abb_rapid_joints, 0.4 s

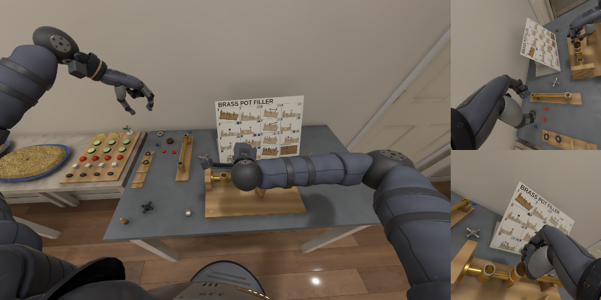R joints 77 18 -96 120 18 -95 103, 495 27 158, 33 9 -94, 94 -1 33, 0, tips 23 46 81, 17 52 126, 6 43 78, -10 40 68, -22 38 62. L joints 84 70 -61 89 104 -80 -26, 539 380 321, 0 0 -100, -71 71 0, 39, tips 15 -19 124, 24 -74 125, 6 -74 125, -10 -40 66, -21 -39 60. Torso joints 759. Base. Camera 129 13 610, 67 11 -73, 16 -99 0
T_ROB_R: MoveAbsJ [77.3,18.3,-96.5,119.9,18.3,-95.3,103.2], vmax, fine, tool0;
T_ROB_R: g_MoveTo 0.0;
T_ROB_R: Set_thumb [22.8,45.8,81.0];
T_ROB_R: Set_index [16.6,52.3,125.9];
T_ROB_R: Set_middle [5.9,43.5,78.2];
T_ROB_R: Set_ring [-9.9,40.0,67.8];
T_ROB_R: Set_little [-22.3,38.4,62.5];
T_ROB_L: MoveAbsJ [83.8,70.4,-60.9,88.8,103.8,-80.0,-25.9], vmax, fine, tool0;
T_ROB_L: g_MoveTo 39.5;
T_ROB_L: Set_thumb [14.5,-19.2,124.4];
T_ROB_L: Set_index [24.0,-73.7,125.5];
T_ROB_L: Set_middle [6.3,-73.7,125.0];
T_ROB_L: Set_ring [-10.1,-39.9,66.3];
T_ROB_L: Set_little [-21.1,-38.6,59.9];
Set_torso [758.9];
Set_base [0.0,0.0,0.0];

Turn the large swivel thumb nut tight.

T_ROB_R: MoveAbsJ [76.1,18.1,-98.8,118.6,16.1,-93.9,104.7], vmax, fine, tool0;
T_ROB_R: Set_thumb [22.0,45.2,80.6];
T_ROB_R: Set_index [17.6,47.6,124.9];
T_ROB_R: Set_middle [5.8,43.9,74.7];
T_ROB_R: Set_ring [-10.1,39.8,66.0];
T_ROB_R: Set_little [-22.3,38.9,59.7];
T_ROB_L: MoveAbsJ [84.0,70.3,-60.8,88.6,103.8,-80.1,-25.8], vmax, fine, tool0;
T_ROB_L: g_MoveTo 39.7;
T_ROB_L: Set_thumb [14.6,-19.3,124.4];
T_ROB_L: Set_index [24.0,-73.8,125.5];
T_ROB_L: Set_ring [-10.1,-39.9,66.2];
T_ROB_L: Set_little [-20.8,-38.6,59.9];
Set_torso [757.6];
